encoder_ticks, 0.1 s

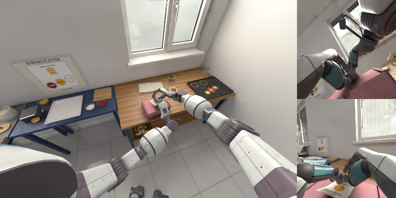R joints 60 21 -72 53 -33 41 116, 761 75 105, -19 72 -67, 67 59 45, 5, tips 22 45 153, 30 71 155, 6 71 154. L joints 23 1 -43 79 -89 -76 95, 697 35 110, 71 49 -50, -41 -29 -87, 17, tips 21 -39 153, 30 -76 155, 6 -76 155. Torso joints 555. Base. Head 11 48. Camera 123 14 803, 65 12 -75, 18 -98 0
2736,2287,1233,2655,1673,2518,3366,5,22,45,153,30,71,155,6,71,154,2304,2060,1564,2945,1039,1179,3124,17,21,-39,153,30,-76,155,6,-76,155,555,0,0,2048,2168,2598

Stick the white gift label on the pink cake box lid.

2735,2280,1237,2643,1674,2528,3355,5,22,45,153,30,71,155,6,70,154,2304,2060,1564,2944,1039,1179,3124,17,21,-39,153,30,-75,154,6,-76,155,555,0,0,2048,2168,2598
